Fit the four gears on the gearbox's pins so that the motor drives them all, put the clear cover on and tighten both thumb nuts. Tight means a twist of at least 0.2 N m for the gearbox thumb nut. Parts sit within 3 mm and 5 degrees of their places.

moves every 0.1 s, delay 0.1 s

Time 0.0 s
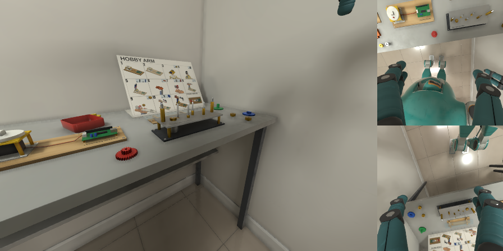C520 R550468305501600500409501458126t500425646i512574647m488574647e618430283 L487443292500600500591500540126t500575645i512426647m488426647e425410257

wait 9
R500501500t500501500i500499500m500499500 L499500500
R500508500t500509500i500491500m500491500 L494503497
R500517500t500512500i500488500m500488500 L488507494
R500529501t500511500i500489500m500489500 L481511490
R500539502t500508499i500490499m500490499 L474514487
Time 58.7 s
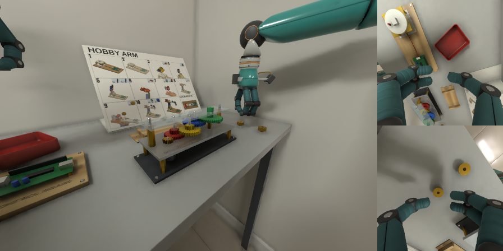C520 R547527359500600500499500400034t500474630i512525630m488525630e605463312 L421496307500600501468499595026t500522629i512479631m488479631e380441243

R500514502500495500500
R500516502501496500500
R500514501
R500511500
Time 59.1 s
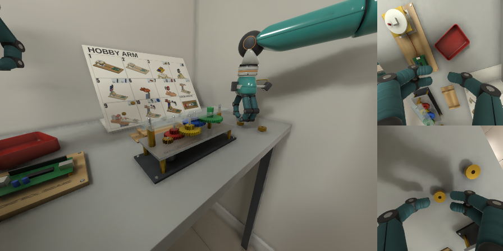C520 R547534360500600500505500400034t500474630i512525630m488525630e604466313 L421496307500600501468499595026t500522629i512479631m488479631e380441243

R500508500
R500506500
R500504500e500498500
R500503500
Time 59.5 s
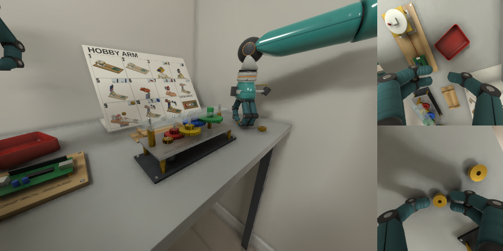C520 R547537360500600500505500400034t500474630i512525630m488525630e604467313 L421496307500600501468499595026t500522629i512479631m488479631e380441243

hold
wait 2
Rt500504500i500495500m500495500
hold
Ri500495500m500495500
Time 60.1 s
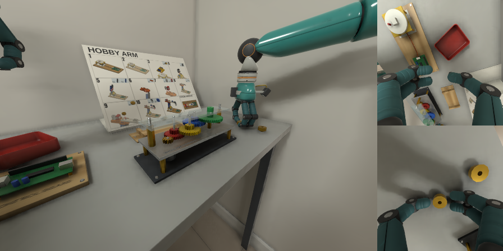C520 R547537360500600501505501400030t500475630i512523631m488523631e604467313 L421496307500600501468499595026t500522629i512479631m488479631e380441243

Rt500503500i500495500m500495500
Rt500503500i500495500m500495500
Ri500495500m500495500
Rt500504499i500495500m500495500
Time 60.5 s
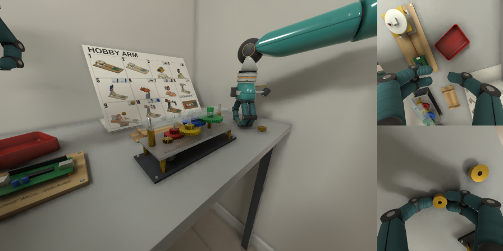C520 R547537360500600501505501400021t500479630i512517631m488517631e604467313 L421496307500600501468499595026t500522629i512479631m488479631e380441243

Rt500504499i500495500m500495500
Rt500500499i500499500m500499500
Rt500502499i500498499m500499499
Rt500504497i500497498m500497498
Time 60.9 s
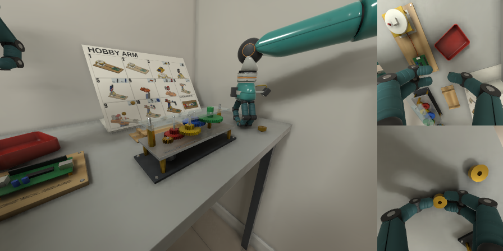C520 R547537360500600501505501400018t500480630i512515631m488514631e604467313 L421496307500600501468499595026t500522629i512479631m488479631e380441243

Rt500507496i500495497m500495497
R500496500t500506497
R500488500t500507498i500494498m500494498
R498476499500498500500t500506498i500494498
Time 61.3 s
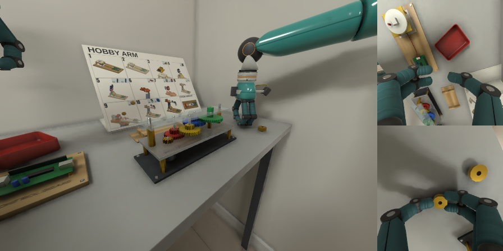C520 R547536360500600500505500400016t500481629i512514630m488514630e604466313 L421496307500600501468499595026t500522629i512479631m488479631e380441243

R495465497500496500500
R488459490499491500500i500494497
R478457481499484500500
R469461473500477500500
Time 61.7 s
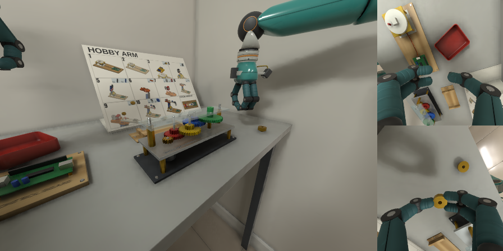C520 R543521356500600500515500401015t500481629i512514631m488513631e604462313 L421496307500600501468499595026t500522629i512479631m488479631e380441243

R462470467500471500500e486495510
R458479462499468500500e479497514
R456486461499468500500
R455491460500468500500
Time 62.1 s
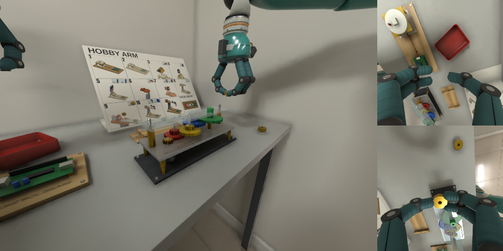C520 R526509341500600501556500417015t500481629i512514631m488513631e598460317 L421496307500600501468499595026t500522629i512479631m488479631e380441243

R454495459500468500500
R455498459499468501500
R455501459499468501500
R456503460499471500500e450506514
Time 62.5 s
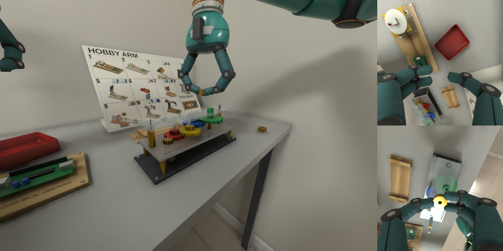C520 R506507323500600501589501454015t500481629i512514631m488513631e582464325 L421496307500600500468500595026t500522629i512479631m488479631e380442243

R459504463500476500500
R463504467500483501500
R470505472499490501500
R477503479499495500500
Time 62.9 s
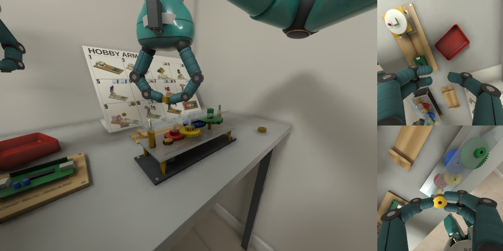C520 R489509308500600501599500485015t500481629i512514631m488513631e560467330 L421497307500600500468500595026t500522629i512479631m488479631e380442243

R484502486500498500500
R491501492
R496501497500500501500
R499500499
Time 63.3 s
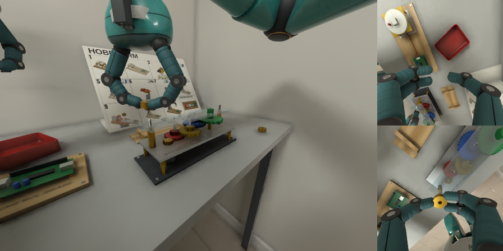C520 R483510302500600501599500488015t500481629i512514631m488513631e550468330 L421497307500600501468499595026t500522629i512479631m488479631e380442243

hold
hold
R500501501
R501503501500500499500
R501505500500500498500
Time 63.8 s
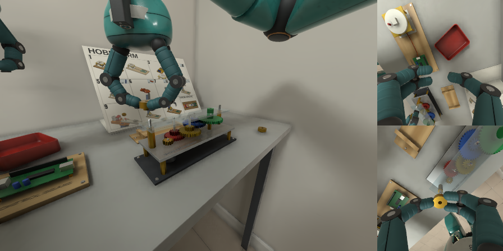C520 R483511302500600500599500488015t500481629i512514631m488513631e550469330 L421497307500600501468499595026t500522629i512479631m488479631e380442243

R500505500500500497500e496494500
R500504500e497491500
R500504500e500493500
R501504500e502496500
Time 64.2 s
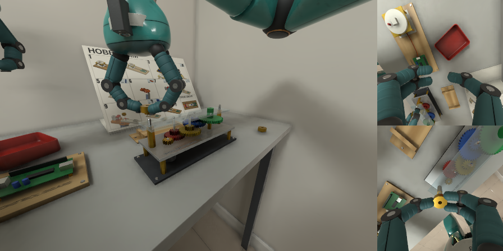C520 R483512302503600500599497488015t500481629i512514631m488513631e549466330 L421496307500600501468499595026t500522629i512479631m488479631e380442243

R500504500e501499500
R500505500
R500505500
R500504500
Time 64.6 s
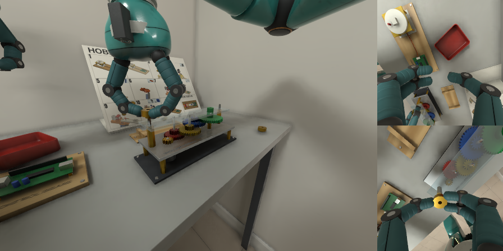C520 R483514302503600500599497488015t500481629i512514631m488513631e550466331 L421496307500600501468499595026t500522629i512479631m488479631e380441243

R500504500
R500503499
hold
hold
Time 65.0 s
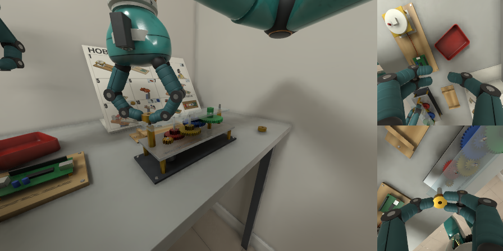C520 R483516302503600500599497488015t500481629i512514631m488513631e550467331 L421496307500600501468499595026t500522629i512479631m488479631e380441243

Rt500504499i500496498m500496498
Rt500501499i500498499m500499499
Rt500499500i500501500m500501500
R500500500t500498500i500502500m500502500
Rt500497500i500504500m500504500
Rt500496500i500504500m500505500
Rt500492500i500510500m500510500
Rt500496500i500508500
hold
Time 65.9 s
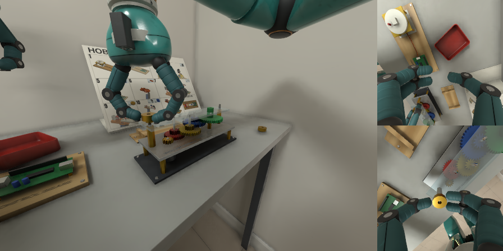C520 R483516302503600500599497488027t500475630i512519631m488519631e550467331 L421496307500600501468499595026t500522629i512479631m488479631e380441243

hold
hold
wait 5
R500499500
hold
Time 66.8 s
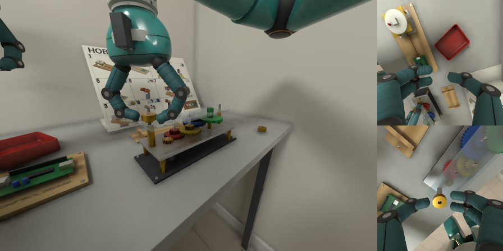C520 R483516302503600500599497488035t500473630i512525631m488525631e550467331 L421496307500600501468499595026t500522629i512479631m488479631e380441243

R500498500
R500492500
R502485501
R511480506500502500500
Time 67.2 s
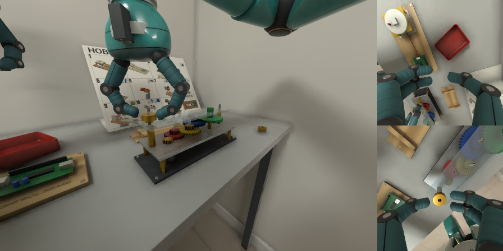C520 R483513302503600500599498488035t500473630i512525631m488525631e550466331 L421496307500600501468499595026t500522629i512479631m488479631e380441243

R522479513500505500500
R535485521500511500500
R545494526500519500500
R551501528500527500500e563493488
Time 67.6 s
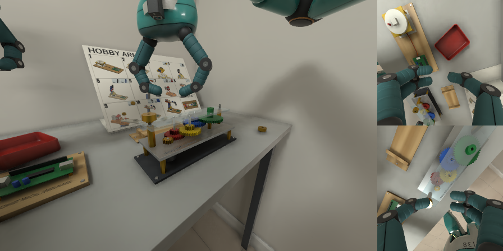C520 R495506309502600500597498476035t500473630i512525631m488525631e561461330 L421496307500600501468499595026t500522629i512479631m488479631e380441243

R551504529500532500500e562491482
R551507528500534500500e557492477
R551509529500535500500e554491473
R551513528500535500500e547492471
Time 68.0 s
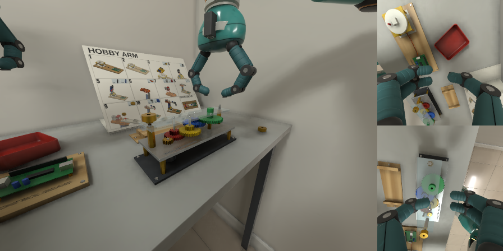C520 R520509323501600499569499428035t500473630i512525631m488525631e594457319 L421496307500600501468499595026t500522629i512479631m488479631e380442243

R550513528501535500500e542489469
R549515528501534500500
R549518527500533500500
R546519525501528500500
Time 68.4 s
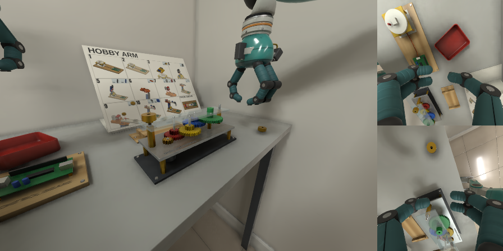C520 R539514334500600499529499404035t500473630i512525631m488525631e607454309 L421496307500600501468499595026t500522629i512479631m488479631e380442243

R541520522501521499500
R534519518501514499500
R525518514501508500500
R515516509
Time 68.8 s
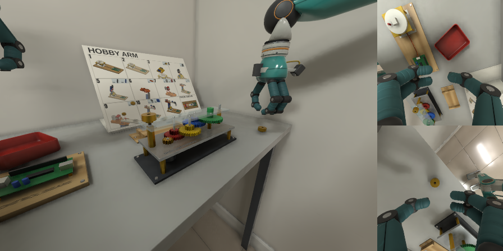C520 R557524343500600500500500400035t500473630i512525631m488525631e615451299 L421496307500600501468499595026t500522629i512479631m488479631e380441243

R508513504500501500500
R503507501
hold
hold
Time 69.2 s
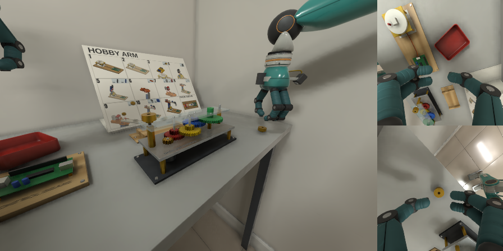C520 R559527345500600500499500400035t500473630i512525631m488525631e615451299 L421496307500600501468499595026t500522629i512479631m488479631e380442243

R499505501500498500500
R499511502500495500500
R499515501500495500500
R499516501500496500500
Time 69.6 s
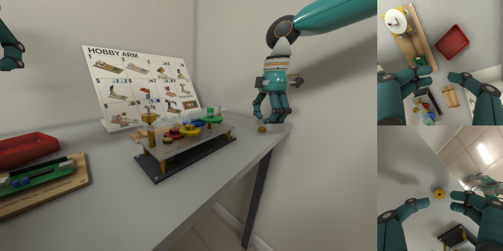C520 R559531345500600500503500400035t500473630i512525631m488525631e615452300 L421496307500600501468499595026t500522629i512479631m488479631e380441243

R500514501
R500511500500499500500
R500508500
R500506500
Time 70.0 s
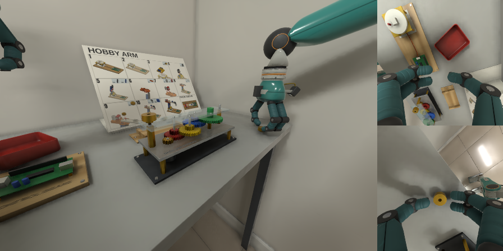C520 R559536345500600500506500400035t500473630i512525631m488525631e614455302 L421496307500600501468499595026t500522629i512479631m488479631e380441243

R500504500
R500503500
hold
hold
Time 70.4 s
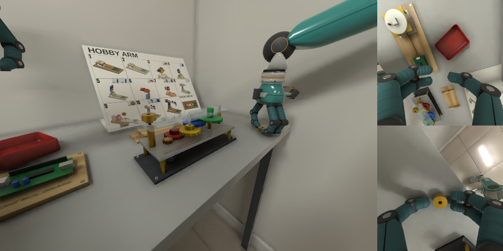C520 R559538345500600500506500400035t500473630i512525631m488525631e614456302 L421496307500600501468499595026t500522629i512479631m488479631e380441243

hold
Rt500506500i500495500m500495500
hold
Ri500495500m500495500
Rt500503500i500495500m500495500
Ri500495500m500495500
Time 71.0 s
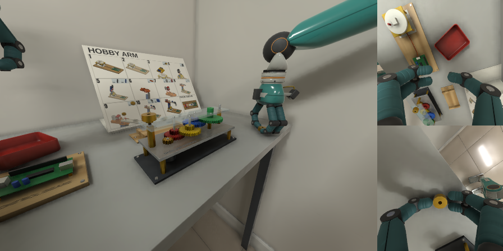C520 R559538345500600500506500400025t500479630i512521631m488521631e614456302 L421496307500600501468499595026t500522629i512479631m488479631e380441243

Rt500502500i500495500m500495500
Rt500503500i500495500m500495500
Rt500499500i500499500m500495500
Rt500501499i500499499m500499499
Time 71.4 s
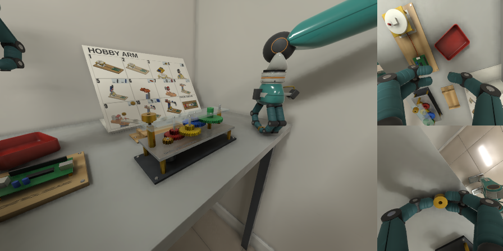C520 R559538345500600500506500400019t500480630i512516631m488516631e614456302 L421496307500600501468499595026t500522629i512479631m488479631e380441243

Rt500504497i500497498m500498498
Rt500506496i500496497m500497497
Rt500504497i500497498m500498498
R499496500t500504499i500496499m500496499
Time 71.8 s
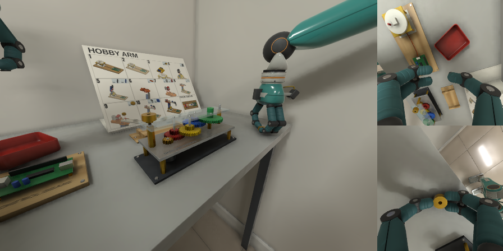C520 R559538345500600500506500400017t500481628i512515630m488515630e614456302 L421496307500600501468499595026t500522629i512479631m488479631e380441243

R499488500
R493478498500496500500
R483469496500490500500
R470465493500481500500
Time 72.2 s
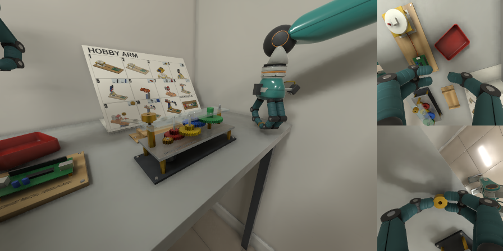C520 R558533345500600500509500400017t500481629i512515631m488515631e614454302 L421496307500600501468499595026t500522629i512479631m488479631e380441243

R458465490500470500500e483502518
R451468488500464500500
R450471487500463500500
R455477489500469500500
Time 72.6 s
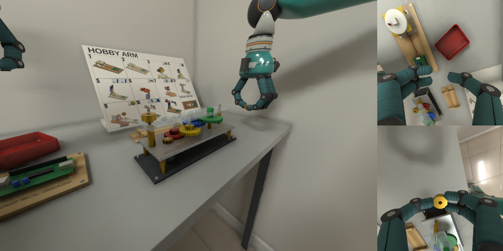C520 R538516340500600500554500416017t500481629i512515631m488514631e604456312 L421496307500600501468499595026t500522629i512479631m488479631e380441243

R461483491500478500500
R470490492499488500500
R480497494499495500500
R489500497
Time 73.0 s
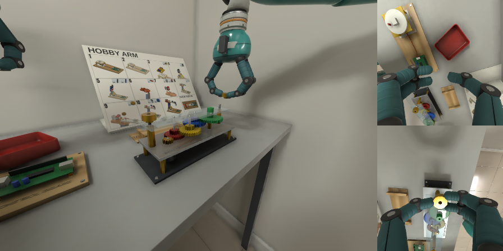C520 R524510336501600500575500434017t500481629i512515631m488514631e595458318 L421496307500600501468499595026t500522629i512479631m488479631e380441243

R496501499
hold
R500500500
hold
R500501500
R500503499
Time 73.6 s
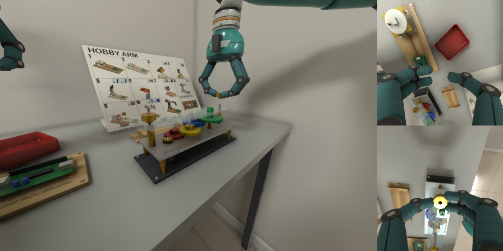C520 R521510336500600500576499435017t500481629i512515631m488514631e593459320 L421496307500600501468499595026t500522629i512479631m488479631e380441243

R499505498
R499505498500499499500
R499505499
R500505500
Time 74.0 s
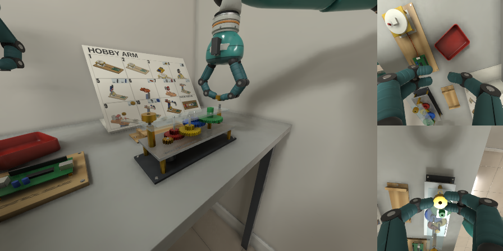C520 R521512335501600500576499435017t500481629i512515631m488514631e593460320 L421496307500600501468499595026t500522629i512479631m488479631e380441243

R500505500
R500505500
R500504500
R500504500e499498500
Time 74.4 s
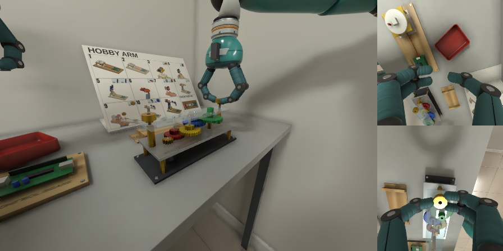C520 R521514335501600500577499436017t500481629i512515631m488515631e593461320 L421496307500600501468499595026t500522629i512479631m488479631e380441243

R500505499
R500504499
R499503500
R499502499t500505498i500496498m500496498
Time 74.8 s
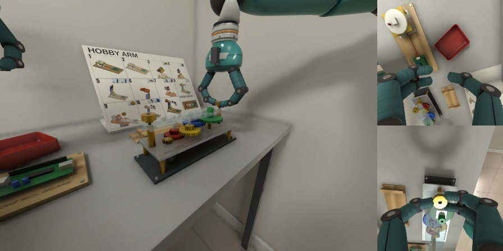C520 R521516335501600500577499436016t500481629i512515631m488514630e593461320 L421496307500600501468499595026t500522629i512479631m488479631e380441243

R500500500t500506498i500495498
hold
Ri500495498m500496498
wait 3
R499500499
hold
R499501499
hold
R499502499
hold
hold
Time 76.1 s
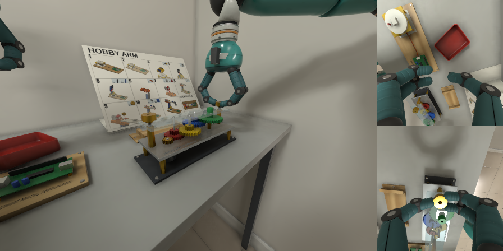C520 R521516335501600500576499436015t500482629i512515630m488514630e593461320 L421496307500600501468499595026t500522629i512479631m488479631e380441243

L508501499500499500500t500504500i500496500m500496500
L517502499500497500500
L529504498500492500500
L539505497500485500500
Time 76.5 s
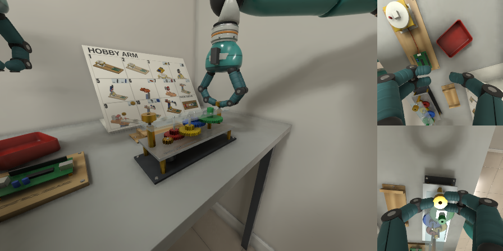C520 R521516335501600500576499436015t500482629i512515630m488514630e593461320 L427497306500600501465499594032t500525630i512476631m488476631e381441245

L549506497500475500500
L555507497500466500500
L557508496500462500500e530491528
L556507496500461500500e534489527
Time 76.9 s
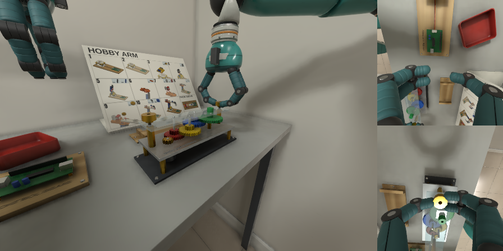C520 R521516335501600500576499436015t500482629i512515630m488514630e593461320 L449500305499600501430499571033t500526629i512475631m488475631e389440255

L555507496500462500500e536491526
L551507497500466499500e536492523
L544505498500476499500
L536504498500485499500
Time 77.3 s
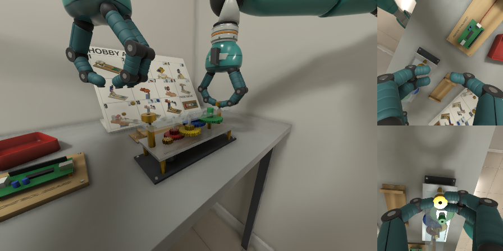C520 R521516335501600500576499436015t500482629i512515630m488514630e593461320 L473503303499600500404499527033t500526629i512475631m488475631e405435266

L525504498500493500500
L516502499500498500500
L508501499
hold
